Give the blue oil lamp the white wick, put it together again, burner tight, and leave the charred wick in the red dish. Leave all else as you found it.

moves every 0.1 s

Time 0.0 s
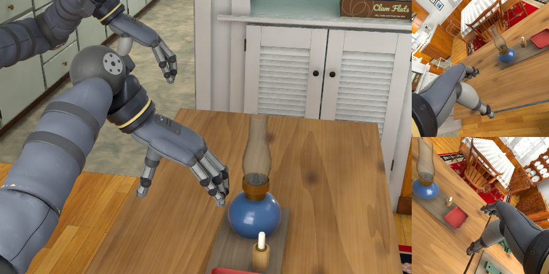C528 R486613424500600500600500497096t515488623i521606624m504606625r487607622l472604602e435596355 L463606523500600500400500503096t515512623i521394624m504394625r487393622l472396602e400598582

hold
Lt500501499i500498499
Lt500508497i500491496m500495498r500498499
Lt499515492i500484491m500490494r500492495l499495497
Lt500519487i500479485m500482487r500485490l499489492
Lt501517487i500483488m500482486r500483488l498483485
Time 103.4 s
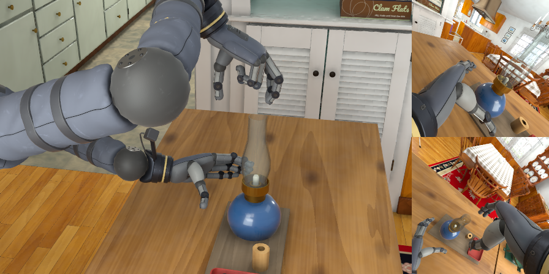C528 R512596477500600500599500490075t515501624i524592626m506592625r490541563l478540556e479561401 L508656496576534444438513423096t515534608i521375611m504374612r488374609l471381590e393643548

R477493481 L467479523l499497496e477496538
R488497490r500500502 L473484520e480496530
R496499498r500500502l501500502 L480488516e485496522
L490494509
L497498503
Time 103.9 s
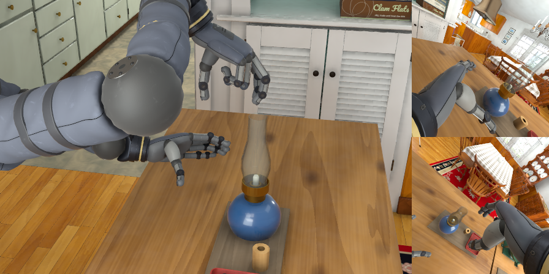C528 R507595474500600500599500490075t515501624i524592626m506592625r490541566l479539559e477562396 L497650504576534444437513423096t515533610i521374610m504373612r487373608l471380590e384641562

hold
hold
hold
hold
R500500500
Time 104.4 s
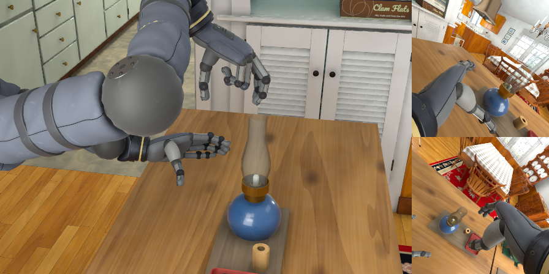C528 R507595474500600500599500490075t515501624i524592626m506592625r490541566l479539559e477562396 L497649504575534444437513423096t515533610i521374610m504373612r487373608l471380590e384641562

hold
hold
hold
hold
hold
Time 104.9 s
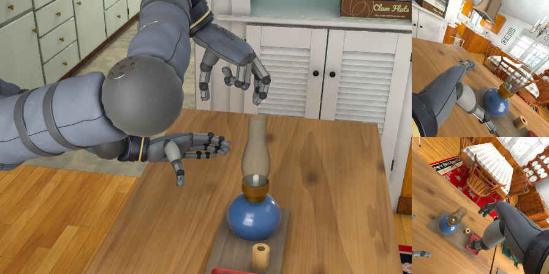C528 R507595474500600500599500490075t515501624i524592626m506592625r490541566l479539559e477562396 L497649504575534444437513423096t515533610i521374610m504373612r487373608l471380589e384641562

hold
hold
hold
hold
hold
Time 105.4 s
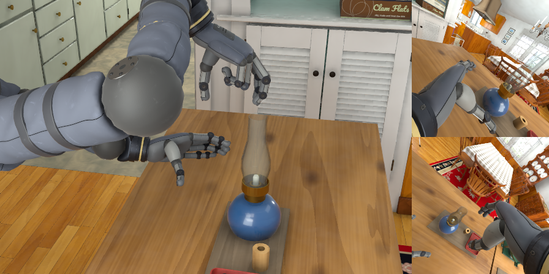C528 R507595474500600500599500490075t515501624i524592626m506592625r490541566l479539559e477562396 L497649504575534444437513423096t515533610i521374610m504373612r487373608l471380589e384641562

done
